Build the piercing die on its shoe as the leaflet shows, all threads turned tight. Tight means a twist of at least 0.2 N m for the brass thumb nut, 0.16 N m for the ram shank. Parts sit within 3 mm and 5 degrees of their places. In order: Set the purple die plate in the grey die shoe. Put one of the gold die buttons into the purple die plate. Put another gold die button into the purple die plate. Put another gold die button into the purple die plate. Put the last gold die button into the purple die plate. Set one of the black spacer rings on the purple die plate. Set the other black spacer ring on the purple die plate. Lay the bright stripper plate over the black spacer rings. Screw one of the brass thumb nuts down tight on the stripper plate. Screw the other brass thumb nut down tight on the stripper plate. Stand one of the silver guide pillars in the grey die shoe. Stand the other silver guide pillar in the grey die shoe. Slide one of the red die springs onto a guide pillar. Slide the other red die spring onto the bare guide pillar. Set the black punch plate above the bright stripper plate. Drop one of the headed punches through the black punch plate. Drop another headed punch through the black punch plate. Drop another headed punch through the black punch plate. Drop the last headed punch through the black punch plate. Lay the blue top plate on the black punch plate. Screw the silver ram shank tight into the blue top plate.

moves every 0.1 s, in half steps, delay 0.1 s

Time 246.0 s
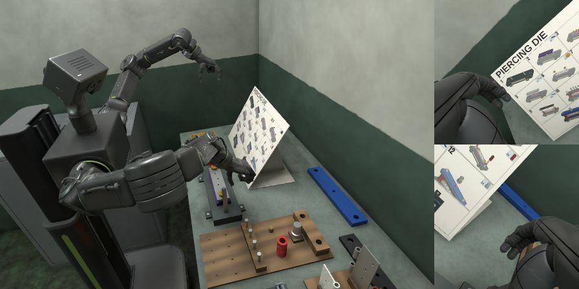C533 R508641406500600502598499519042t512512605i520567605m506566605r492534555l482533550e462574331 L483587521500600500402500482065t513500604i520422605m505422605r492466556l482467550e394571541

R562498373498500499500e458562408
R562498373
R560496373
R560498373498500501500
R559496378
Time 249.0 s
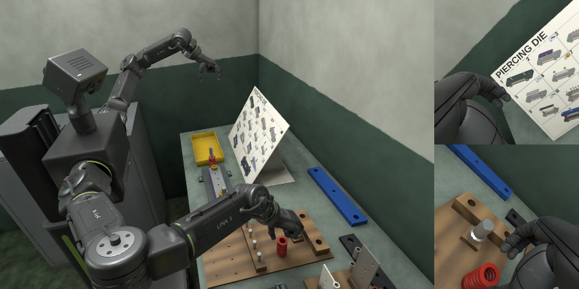C533 R530651361500600500598500518042t512512605i520567605m506566605r492534555l482533550e449593310 L483587521500600500402500482065t513500604i520422605m505422605r492466556l482467550e394571541

R498534499t501505500i500495500m500495500
R498520499
R498508501t500505500i500495500m500495500
Rt500504500i500495500m500495500
Rt500504500m500495500
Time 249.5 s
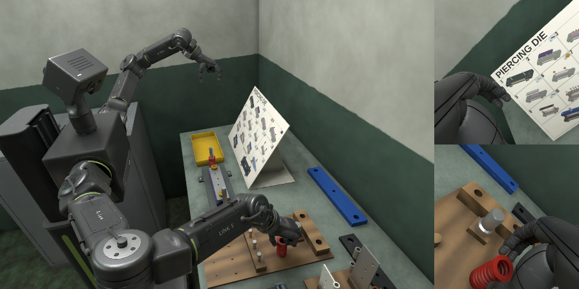C533 R530656361500600500598500518030t513518605i520560605m506560605r492534555l482533550e450594310 L483587521500600500402500482065t513500604i520422605m505422605r492466556l482467550e394571541

Rt500504500i500496500m500495500
Rt500505500i500496500m500495500
Rt499500500i500496500m499500500
Rt500499500i500495500m500501500
Rt500506499i500499500m500497499
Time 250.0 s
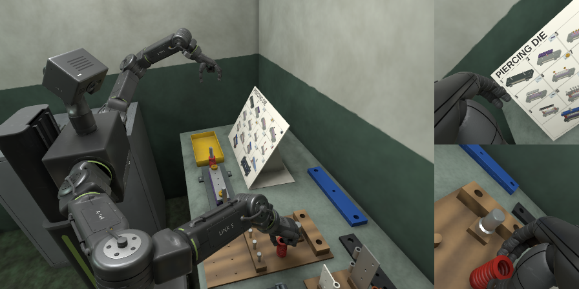C533 R530656361500600500598500518025t512518605i520556606m505557605r492534555l482533550e450594310 L483587521500600500402500482065t513500604i520422605m505422605r492466556l482467550e394571541

Rt501513497i500498499m500494498r500500498l500500499
Rt501514497i500497499l500500498
Rt501512497r500500497l501500498
Ri499495499l501500498
R498496501m500494498r500500498l501501498
R498490499r500500498l500500498
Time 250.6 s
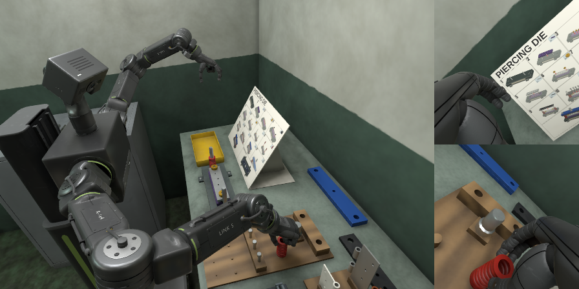C533 R530656361500600500598500518022t513521604i520556605m505556605r492534552l483533547e450594310 L483587521500600500402500482065t513500604i520422605m505422605r492466556l482467550e394571541

R498472499r500500498l500500498
R496452501i499495498r500500498l500500498
R488428510t501512497r500500498
R477414521i499494498m500493498r500500498l500501498
R454414544t501514496r500501498
